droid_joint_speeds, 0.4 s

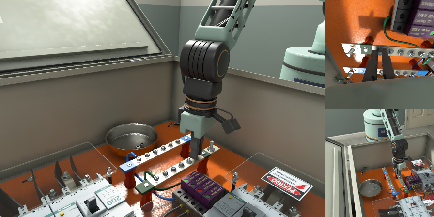R joints 16 69 20 71 -27 44 -94, 694 -60 692, 0 0 -100, 96 27 0, 9. Torso joints 93. Camera 1042 218 1005, -61 -69 -39, -76 65 2

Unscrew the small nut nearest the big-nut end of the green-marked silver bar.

[-0.01, 0.00, -0.01, 0.00, 0.00, 0.00, -0.01, 0.70, 0.000]
